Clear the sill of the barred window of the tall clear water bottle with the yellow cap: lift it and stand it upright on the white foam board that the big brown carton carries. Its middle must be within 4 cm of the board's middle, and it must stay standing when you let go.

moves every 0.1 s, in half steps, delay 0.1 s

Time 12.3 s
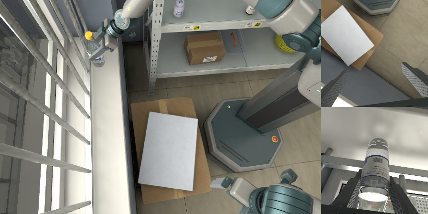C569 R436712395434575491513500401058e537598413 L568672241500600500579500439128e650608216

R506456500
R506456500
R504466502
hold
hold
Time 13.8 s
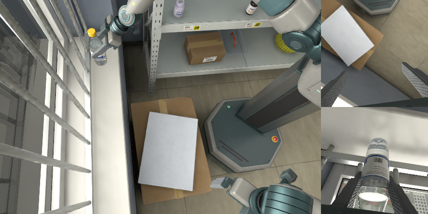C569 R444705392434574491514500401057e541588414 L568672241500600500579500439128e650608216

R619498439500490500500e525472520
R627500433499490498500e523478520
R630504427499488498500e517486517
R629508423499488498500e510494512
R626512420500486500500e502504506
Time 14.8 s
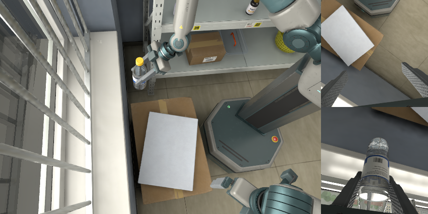C569 R491710362436574480531500405057e545586419 L568672241500600500579500439128e650608216

R606540403499482498500e467600505
R601546400500482500500e469636513
R595552399500484500500e479674528
R582552408499484498500
R570550421497486500500
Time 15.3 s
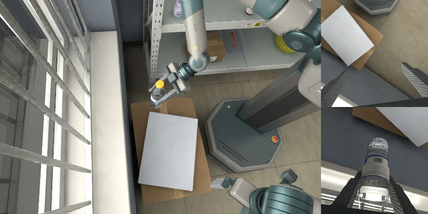C569 R513722340440575472543501410057e539618423 L568672241500600500579500439128e650608216

R559550428497488500500e545720546
R558560423498488501500e555730524
R559570415498486501500
R558584408500486500500
R555594408500486500500
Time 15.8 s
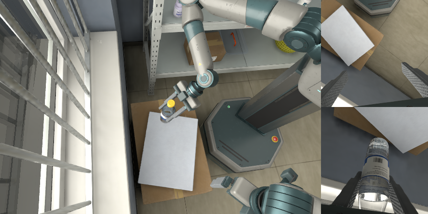C569 R524736324442574466551500414057e549664427 L568672241500600500579500439128e650608216

R549604413500486500500
R544610420499486498500
R536616429499488498500e547608444
R530622437499490498500e545594445
R524628445500490500500e545584448
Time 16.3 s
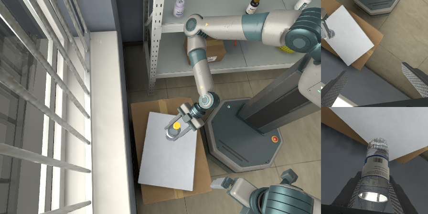C569 R532760307445574461558500418057e560692416 L568672241500600500579500439128e650608216

R519632455500492500500e545576451
R514626467e544566456
R510616478e541556459
R506600489
R505582496
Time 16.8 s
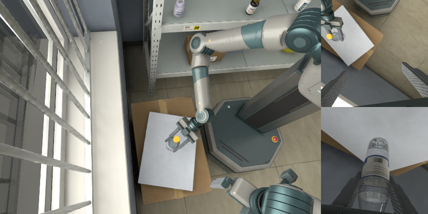C569 R535786299447574459561500421057e570706407 L568672241500600500579500439128e650608216

R503562500
R503546503
R503530503
R503518503
hold
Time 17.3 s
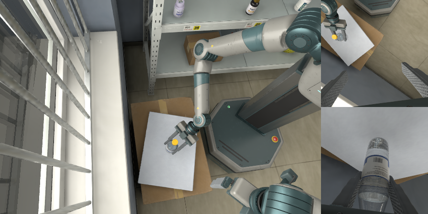C569 R535796299447574459561500421057e574711404 L568672241500600500579500439128e650608216

hold
R501498502
hold
hold
R501500502500500500535
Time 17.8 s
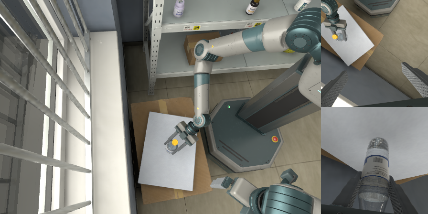C569 R535797299447574459561500421057e574711404 L568672241500600500579500439128e650608216

hold
hold
hold
R504494502500500500536
R513480509
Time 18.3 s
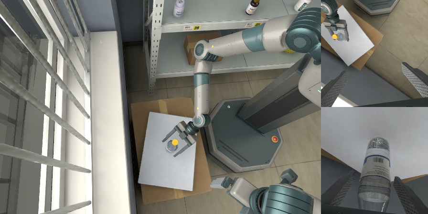C569 R535797299447574459561500421122e575711404 L568672241500600500579500439128e650608216

R526462517
R540436528e490474540
R549414535e485464550
R550394539
R550386536
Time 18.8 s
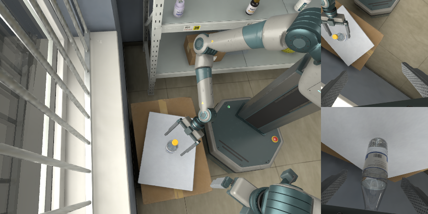C569 R543784305447574459561500421128e573705412 L568672241500600500579500439128e650608216

R543384532
R536388527
R527406519e477466522
R519428513e479474513
R511456506
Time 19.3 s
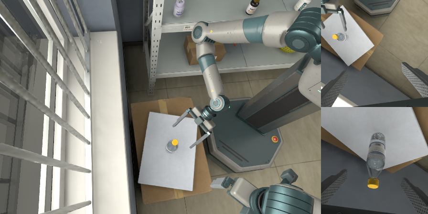C569 R550763310447574459561500421128e569697419 L568672241500600500579500439128e650608216

hold
hold
R503496500
hold
hold
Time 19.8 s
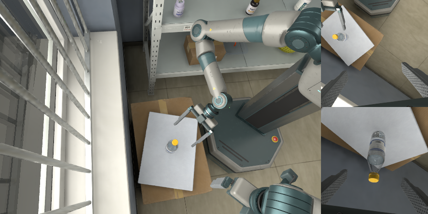C569 R550761311447574459561500421128e568696420 L568672241500600500579500439128e650608216

hold
hold
hold
hold
hold
